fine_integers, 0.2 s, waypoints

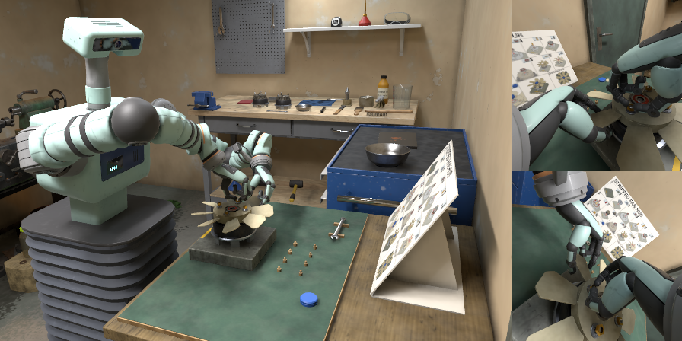R 432 36 138, 1 0 -100, 99 11 1, 1, tips 15 30 90, 15 48 92, 5 38 52. L 463 76 120, -26 -59 -76, -92 40 0, 20, tips 13 -16 105, 12 -62 106, 5 -36 62. Base. Camera 885 -912 583, -37 87 -32, 93 37 -4
43203,3628,13780,20881,23421,67,53,1531,2990,9014,1521,4838,9208,519,3767,5247,46309,7555,12026,13767,-20980,5053,2002,1291,-1639,10476,1239,-6164,10581,536,-3638,6165,0,0,0

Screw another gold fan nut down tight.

43243,3653,13731,17466,26172,-98,219,1536,2897,9010,1521,5038,9208,519,3769,5238,46321,7528,12034,13768,-20983,5038,1741,1282,-1748,10470,1281,-5798,10478,532,-3654,6105,-1,4,2
